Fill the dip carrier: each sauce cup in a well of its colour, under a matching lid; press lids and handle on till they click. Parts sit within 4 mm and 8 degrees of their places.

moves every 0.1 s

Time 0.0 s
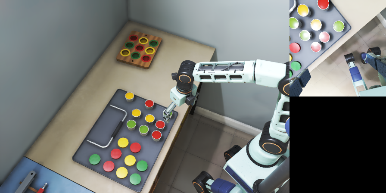C555 R541768413500600500579500561138e620672385

hold
hold
R500501500e499497501
Re498494501
Re497491501
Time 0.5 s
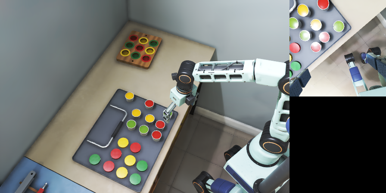C555 R541768413500600500579500561138e620671385

Re496488502
Re495486502
Re494484503
Re494483503
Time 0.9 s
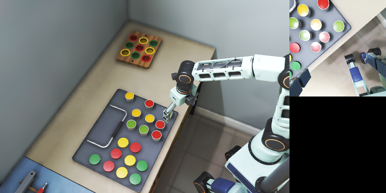C555 R541768413500600500579500561138e617665386

Re493482503
R500501500e492482504
Re492482504
Re492482504
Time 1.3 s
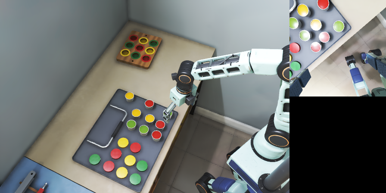C555 R541768413500600500579500561138e614657388

Re492483504
Re492483504
Re492485504
Re493487503
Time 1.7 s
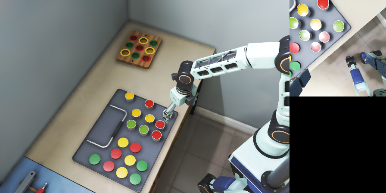C555 R541768413500600500579500561138e610650390

R500499500e495490502
Re496492502
hold
hold
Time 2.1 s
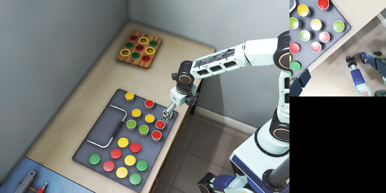C555 R541768413500600500579500561138e608646391

hold
hold
R498506506500501500460
R495514513500502500460
R492523521500505500460
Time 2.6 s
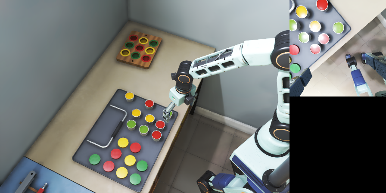C555 R540771415500600500580500560129e606648393

R490529527500509500460
R489533531500511500460
R489534531500511500460
R490533530501510500500
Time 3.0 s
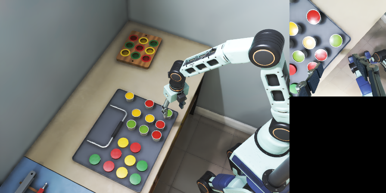C555 R536783426501600499587500550080e593655402

R491530527501508501500
R493521519501505501500
R496513512
R497506506
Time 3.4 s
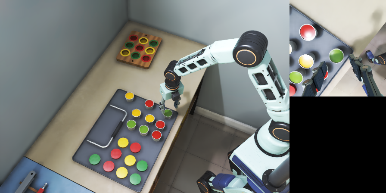C555 R533795437500600500592500540062e586662408

hold
hold
hold
R500507499
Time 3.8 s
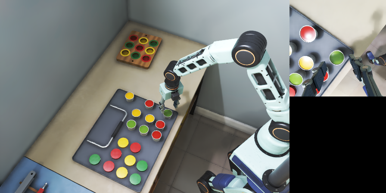C555 R533795438500600500591500540062e586663408

R499515499
R499521499
R499522499
R499519500
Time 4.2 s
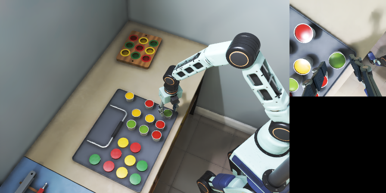C555 R532803437500600500591500540062e582667410

R500513500
R500506500
hold
R500500500
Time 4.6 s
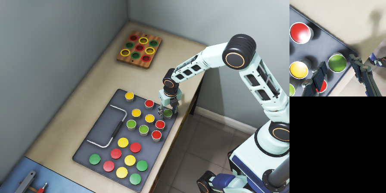C555 R532807437500600500591500540062e580669411

R500500500500500500482
hold
hold
hold
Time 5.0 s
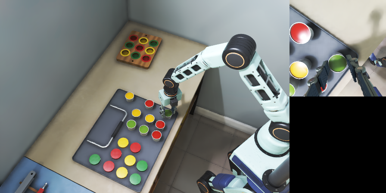C555 R532807437500600500591500540046e580669411

hold
hold
R500489500
R499478501
R494466505
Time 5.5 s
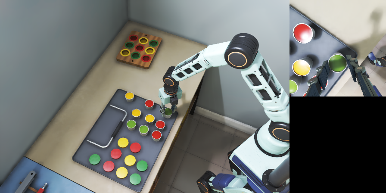C555 R532802437500600500591500540046e582666410

R487462512
R476471523
R467486531
R462496535
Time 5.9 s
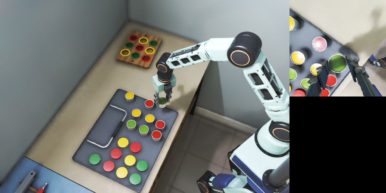C555 R522790447500600500591500540046e582667412

R461499535
R462500535
R462501536
R462501535
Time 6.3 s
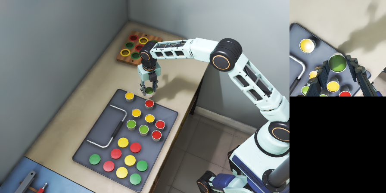C555 R506790463501600499591499540046e572684420

R465500531
R473500524
R483500516
R490498509
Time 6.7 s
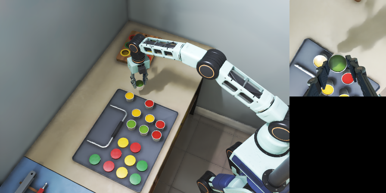C555 R495790473501600499591499540046e565703426

hold
hold
hold
B502499500
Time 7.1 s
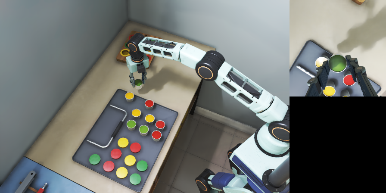C555 R493790474500600500591500540046e565704426

B508494500
B516488500
B525482500
B533477500
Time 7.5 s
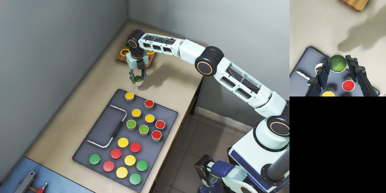C555 R493789482500600501591500540046e565704434

B539472500
B543469499
B547466499
B549465500
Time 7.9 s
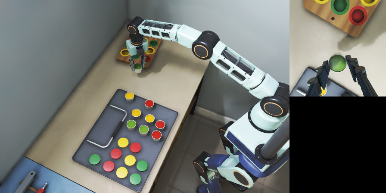C555 R492789505500600500592500540046e564704457

B549465500
B547467500
B542470500
B538472500
